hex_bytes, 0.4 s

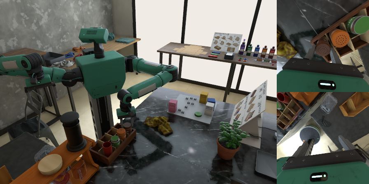R -512 508 860, 0 100 0, -87 0 -49, 110. L -92 762 940, 0 100 0, -97 0 -25, 51. Base. Camera 863, -1 49 87, 100 3 0

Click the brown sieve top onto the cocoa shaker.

8088018038008008000007F87FC74E8008008009F6800800800
